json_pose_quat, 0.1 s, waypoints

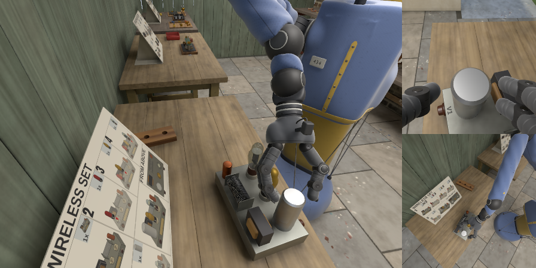R 821 178 155, 51 49 -71, 71 -70 2, 72, tips 0 -48 177, 15 46 178, -15 47 178. Base. Camera 1180 239 568, -55 -55 -63, -71 71 0
{"arm": {"position": [0.821, 0.178, 0.155], "rotation": [0.140, -0.852, -0.359, -0.356], "gripper": 0.072, "thumb": [0.000, -0.048, 0.177], "index": [0.015, 0.046, 0.178], "middle": [-0.015, 0.047, 0.178]}, "base": [0.000, 0.000, 0.000]}

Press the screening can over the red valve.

{"arm": {"position": [0.799, 0.160, 0.210], "rotation": [0.140, -0.852, -0.359, -0.355], "gripper": 0.095, "thumb": [0.000, -0.059, 0.177], "index": [0.015, 0.058, 0.178], "middle": [-0.015, 0.058, 0.178]}}
